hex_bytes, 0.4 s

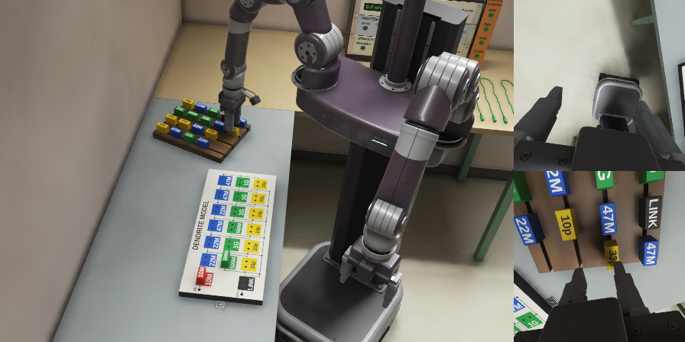R -31 1185 1530, 0 100 -2, 41 1 91, 38. L 280 1016 750, 0 100 0, -80 0 60, 94. Base. Camera 1270, 3 67 74, 100 -4 0

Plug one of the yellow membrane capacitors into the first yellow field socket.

8468A78AF8017FC8819907FB8037FD800800800000800800800
